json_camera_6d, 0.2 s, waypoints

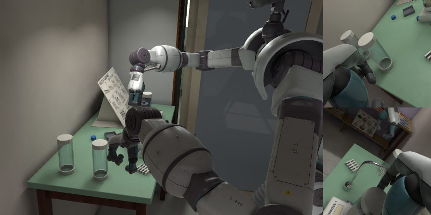R -121 0 1310, -5 94 34, -18 33 -93, 38, tips 21 18 153, 21 98 155, 9 55 92. L -136 211 940, -6 94 34, 74 27 -62, 18, tips 24 -31 133, 25 -86 136, 9 -54 93. Base. Camera 663, 6 -94 -34
{"right": {"position": [-0.121, 0.000, 1.310], "rotation": [0.982, 0.112, -0.153, -0.182, 0.328, -0.927], "gripper": 0.038, "thumb": [0.021, 0.018, 0.153], "index": [0.021, 0.098, 0.155], "middle": [0.009, 0.055, 0.092]}, "left": {"position": [-0.136, 0.211, 0.940], "rotation": [0.671, -0.218, 0.709, 0.739, 0.272, -0.616], "gripper": 0.018, "thumb": [0.024, -0.031, 0.133], "index": [0.025, -0.086, 0.136], "middle": [0.009, -0.054, 0.093]}, "base": [0.000, 0.000, 0.000]}

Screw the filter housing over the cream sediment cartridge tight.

{"right": {"position": [-0.121, 0.000, 1.308], "rotation": [0.958, -0.061, 0.280, 0.283, 0.343, -0.896], "gripper": 0.038, "thumb": [0.021, 0.018, 0.153], "index": [0.021, 0.098, 0.154], "middle": [0.009, 0.055, 0.092]}, "left": {"position": [-0.136, 0.211, 0.939], "rotation": [0.671, -0.220, 0.708, 0.739, 0.272, -0.616], "gripper": 0.018, "thumb": [0.024, -0.031, 0.133], "index": [0.025, -0.085, 0.135], "middle": [0.009, -0.054, 0.093]}, "base": [0.000, 0.000, 0.000]}
